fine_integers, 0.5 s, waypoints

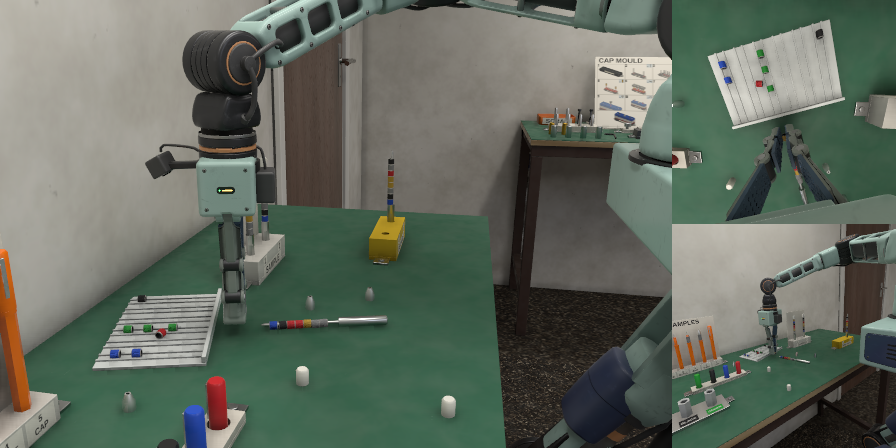R 543 73 35, 1 0 -100, 27 -96 1, 8. Base. Camera 298 717 340, 18 -94 -29, -98 -18 0
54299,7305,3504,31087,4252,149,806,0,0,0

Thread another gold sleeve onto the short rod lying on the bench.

53724,6976,2615,31087,4258,37,13,3,-5,-1
